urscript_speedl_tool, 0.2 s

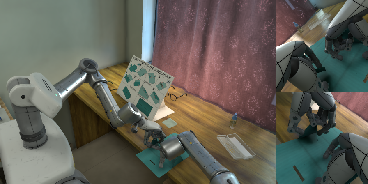R 135 810 729, -18 98 8, 40 0 91, 30, tips 14 19 122, 16 83 123, 7 47 80, -11 43 72. L 100 783 808, 11 99 -5, -97 10 -20, 20, tips 16 -25 122, 17 -76 124, 7 -47 80, -11 -43 71. Base. Camera 1565, 1 51 86, 100 -2 0

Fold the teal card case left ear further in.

speedl(in_tool([0.000, 0.000, 0.000, 0.00, 0.00, 0.00]), a=5) # right
rq_move(180) # right
set_thumb([0.000, 0.000, 0.000]) # right
set_index([0.000, 0.000, 0.000]) # right
set_middle([0.000, 0.000, 0.000]) # right
set_ring([0.000, 0.000, 0.000]) # right
speedl(in_tool([-0.012, 0.039, 0.006, -0.08, -0.25, 0.06]), a=5) # left
rq_move(206) # left
set_thumb([0.000, 0.000, 0.000]) # left
set_index([-0.001, -0.003, 0.006]) # left
set_middle([0.000, 0.000, 0.000]) # left
set_ring([0.000, 0.000, 0.000]) # left
set_base([0.000, 0.000, 0.00])
